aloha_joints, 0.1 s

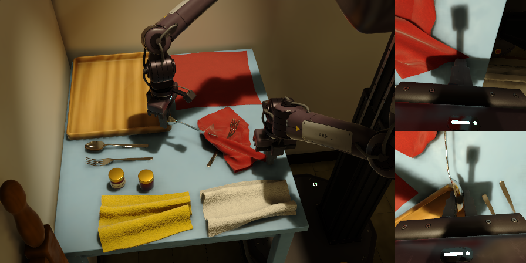R joints 51 2 -69 27 -58 -31 -53, 535 -88 64, 0 -1 -100, 48 88 -1, 12. L joints 5 25 -63 87 -33 -61 4, 241 54 13, 1 -1 -100, -100 1 -1, 0. Torso joints 944. Base. Camera 548 810 1039, -8 -65 -75, -99 12 0
[0.084, 0.439, -1.105, 1.515, -0.569, -1.069, 0.075, 0.00, 0.882, 0.041, -1.213, 0.475, -1.015, -0.543, -0.922, 0.11, 0.944, 0.000, 0.000, 0.000]

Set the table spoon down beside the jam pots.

[0.075, 0.452, -1.121, 1.524, -0.555, -1.066, 0.076, 0.01, 0.896, 0.038, -1.208, 0.444, -1.016, -0.531, -0.944, 0.09, 0.944, 0.000, 0.000, 0.000]
